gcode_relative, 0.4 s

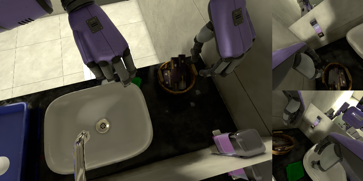R 538 127 229, 18 7 -98, 93 30 20, 49, tips 27 40 218, 41 115 219, 11 116 219, -17 70 116, -37 68 104. L 581 439 220, -6 -5 -100, -96 -26 7, 39, tips 27 -46 218, 37 -112 220, 7 -112 219, -22 -113 213, -48 -125 191. Camera 817 128 714, -36 6 -93, 24 97 -3

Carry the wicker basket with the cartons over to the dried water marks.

T1 G91 G1 X-27.9 Y85.0 Z-41.3 A0.9 B-4.9 C10.2 S32.6
T1 M100 (thumb) 0.2 4.3 -0.1
T1 M100 (index) 0.0 -1.2 -0.2
T1 M100 (middle) -0.1 -1.0 -0.2
T1 M100 (ring) -0.2 0.0 -1.3
T1 M100 (little) 0.1 0.0 -0.4
T2 G91 G1 X16.7 Y-8.9 Z-41.0 A-0.6 B0.6 C3.4 S28.5
T2 M100 (thumb) 0.2 -6.7 -1.3
T2 M100 (index) 0.0 3.6 -1.2
T2 M100 (middle) 0.0 3.2 -1.2
T2 M100 (ring) 0.0 1.6 0.0
T2 M100 (little) -0.2 7.5 -0.1
